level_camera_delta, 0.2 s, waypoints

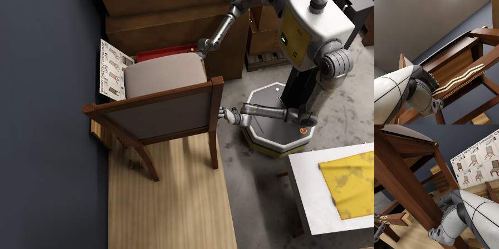R -83 1417 979, 22 37 -90, -97 0 -23, 36, tips 14 25 134, 26 77 135, 8 78 135, -12 47 60. L -17 1366 706, -99 1 -12, 1 100 -1, 22, tips 16 -35 133, 24 -72 135, 6 -73 135, -11 -73 131. Base. Camera 1598, -9 90 43, 100 10 0

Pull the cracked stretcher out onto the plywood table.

R500500501500500500485t505546480i497475493m498475490r500499500 L500500504500500500485t504458478i498526490m500515494r500506498 B500500500
